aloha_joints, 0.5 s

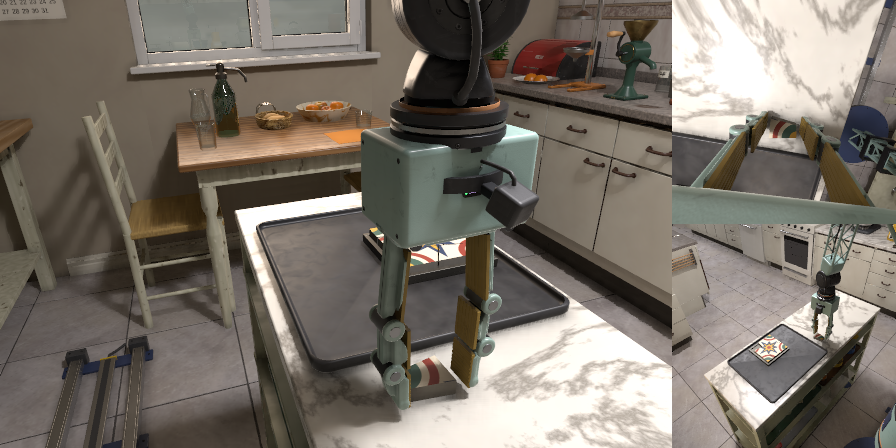R joints 18 44 123 0 13 -112, 631 -199 38, 0 0 -100, -100 -5 0, 65. Torso joints 220. Camera 435 -531 365, 27 88 -40, 95 -31 -4
[0.321, 0.768, 2.148, 0.004, 0.225, -1.947, 0.37, 0.220]

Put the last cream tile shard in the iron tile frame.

[0.321, 0.744, 2.152, 0.004, 0.245, -1.947, 0.27, 0.220]
